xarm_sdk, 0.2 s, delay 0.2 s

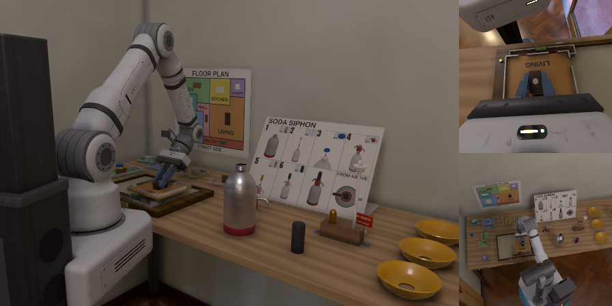R 437 7 61, -66 25 -70, 36 93 0, 23. Base. Camera -633 -531 422, 94 26 -21, 27 -96 2
arm.set_servo_cartesian([436.7, 7.1, 61.1, 180.0, -45.3, 159.1])
arm.set_gripper_position(181)
base.move(0.0, 0.0, 0.0)

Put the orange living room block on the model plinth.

arm.set_servo_cartesian([437.0, 8.3, 48.8, 180.0, -45.4, 159.1])
arm.set_gripper_position(0)
base.move(-0.1, 0.0, 0.0)
